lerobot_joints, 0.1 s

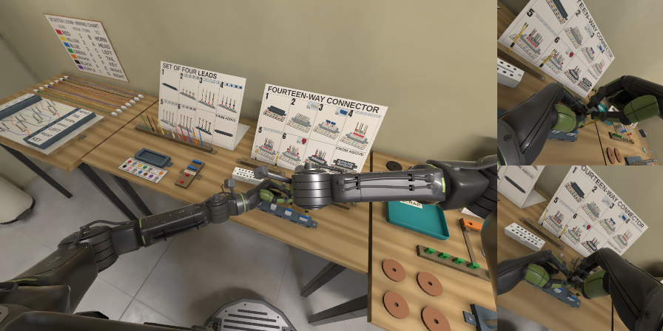R joints 81 33 -99 125 37 -95 110, 433 -93 940, 6 1 -100, 96 -26 5, 3, tips 15 38 124, 23 57 125, 6 56 125, -10 43 56, -22 42 51. L joints 34 30 -71 92 -19 6 154, 438 -86 908, -18 -98 -7, -98 17 12, 0, tips 14 -40 124, 24 -49 125, 6 -53 125, -10 -43 56, -22 -42 51. Torso joints 460. Base. Head 6 49. Camera 101 8 1426, 65 7 -75, 10 -99 0
{"right_j1.pos": 80.9, "right_j2.pos": 32.6, "right_j3.pos": -99.3, "right_j4.pos": 124.7, "right_j5.pos": 37.1, "right_j6.pos": -95.1, "right_j7.pos": 110.1, "right_grip.pos": 3, "right_thumb_x.pos": 14.9, "right_thumb_y.pos": 38.3, "right_thumb_z.pos": 124.1, "right_index_x.pos": 23.2, "right_index_y.pos": 56.8, "right_index_z.pos": 125.1, "right_middle_x.pos": 6.1, "right_middle_y.pos": 56.0, "right_middle_z.pos": 125.4, "right_ring_x.pos": -10.0, "right_ring_y.pos": 43.1, "right_ring_z.pos": 56.2, "right_little_x.pos": -22.3, "right_little_y.pos": 41.6, "right_little_z.pos": 51.0, "left_j1.pos": 34.2, "left_j2.pos": 29.8, "left_j3.pos": -70.7, "left_j4.pos": 92.2, "left_j5.pos": -19.0, "left_j6.pos": 5.7, "left_j7.pos": 154.0, "left_grip.pos": 0, "left_thumb_x.pos": 13.9, "left_thumb_y.pos": -39.7, "left_thumb_z.pos": 123.9, "left_index_x.pos": 24.0, "left_index_y.pos": -49.4, "left_index_z.pos": 125.4, "left_middle_x.pos": 5.6, "left_middle_y.pos": -53.0, "left_middle_z.pos": 125.1, "left_ring_x.pos": -9.9, "left_ring_y.pos": -43.0, "left_ring_z.pos": 56.1, "left_little_x.pos": -22.0, "left_little_y.pos": -42.3, "left_little_z.pos": 50.9, "t1.pos": 459.6, "forward.pos": 0.0, "left.pos": 0.0, "turn_left.pos": 0.0, "pan.pos": 6.0, "tilt.pos": 48.7}

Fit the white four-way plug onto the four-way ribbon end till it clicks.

{"right_j1.pos": 80.9, "right_j2.pos": 32.6, "right_j3.pos": -99.3, "right_j4.pos": 124.7, "right_j5.pos": 37.2, "right_j6.pos": -95.2, "right_j7.pos": 110.0, "right_grip.pos": 0, "right_thumb_x.pos": 15.0, "right_thumb_y.pos": 48.8, "right_thumb_z.pos": 120.6, "right_index_x.pos": 22.1, "right_index_y.pos": 50.8, "right_index_z.pos": 123.3, "right_middle_x.pos": 5.8, "right_middle_y.pos": 49.5, "right_middle_z.pos": 122.6, "right_ring_x.pos": -10.1, "right_ring_y.pos": 42.9, "right_ring_z.pos": 56.4, "right_little_x.pos": -21.7, "right_little_y.pos": 41.8, "right_little_z.pos": 51.6, "left_j1.pos": 34.2, "left_j2.pos": 29.8, "left_j3.pos": -70.7, "left_j4.pos": 92.2, "left_j5.pos": -19.0, "left_j6.pos": 5.6, "left_j7.pos": 154.1, "left_grip.pos": 0, "left_thumb_x.pos": 20.2, "left_thumb_y.pos": -55.9, "left_thumb_z.pos": 117.7, "left_index_x.pos": 22.6, "left_index_y.pos": -45.0, "left_index_z.pos": 123.9, "left_middle_x.pos": 5.3, "left_middle_y.pos": -45.2, "left_middle_z.pos": 121.1, "left_ring_x.pos": -10.0, "left_ring_y.pos": -42.8, "left_ring_z.pos": 56.0, "left_little_x.pos": -21.5, "left_little_y.pos": -41.8, "left_little_z.pos": 51.2, "t1.pos": 459.6, "forward.pos": -0.1, "left.pos": -0.1, "turn_left.pos": 0.0, "pan.pos": 6.0, "tilt.pos": 48.7}
